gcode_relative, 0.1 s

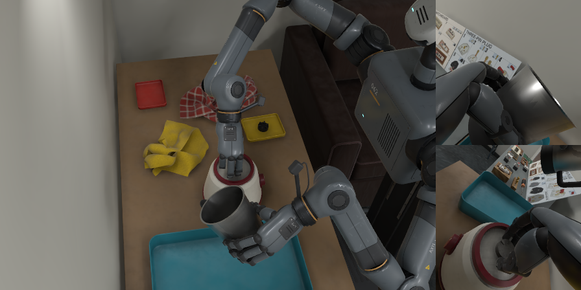R 518 -42 158, 2 -1 -100, 22 97 0, 30, tips 17 22 124, 26 69 125, 6 68 125, -13 40 66. L 589 243 310, 61 -49 -62, -62 -78 1, 90, tips 16 24 117, 27 -83 125, 6 -82 126, -16 -83 122. Camera 769 745 1241, -16 -62 -77, -97 24 1

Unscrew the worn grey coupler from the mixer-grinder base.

T1 G91 G1 X-0.1 Y0.1 Z0.5 A0.0 B0.1 C2.0 S13.3
T1 M100 (thumb) 1.8 14.9 -4.7
T1 M100 (index) -1.2 -7.5 -1.8
T1 M100 (middle) 0.0 -7.1 -2.9
T1 M100 (ring) 0.0 -0.6 -3.5
T2 G91 G1 X0.0 Y0.1 Z0.0 A0.0 B0.0 C0.0 S75.7
